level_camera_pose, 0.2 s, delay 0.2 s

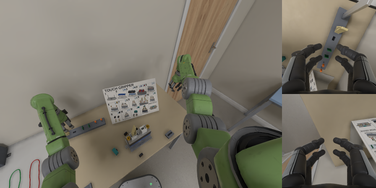R 280 617 622, 0 100 0, -98 0 -21, 22, tips 18 -19 146, 18 19 147, -18 19 146, -18 -19 146. L -485 663 322, -1 100 0, -71 0 71, 36, tips 19 26 147, 18 -26 147, -18 -26 147, -18 26 147. Base. Camera 819, 0 74 67, 100 0 0
R570654406500600500402500479022t500500500i500500500m500500500r500500500 L379666331499600500429500571036t500500500i500500500m500500500r500500500 B500500500

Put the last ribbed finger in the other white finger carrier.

Ri500501500 L365667330500600500455499589036
